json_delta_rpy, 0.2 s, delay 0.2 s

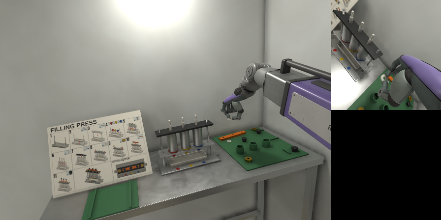R 697 -6 1056, -1 2 -100, 95 32 0, 0, tips 18 34 104, 19 62 105, 7 33 73, -8 29 67, -17 31 59. Base. Camera 8 356 1366, 95 -12 -29, -16 -98 -14

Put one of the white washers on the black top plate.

{"arm": {"position": {"x": 8.3, "y": 46.0, "z": 9.3}, "rotation": {"roll": 0.1, "pitch": 0.0, "yaw": 5.3}}}
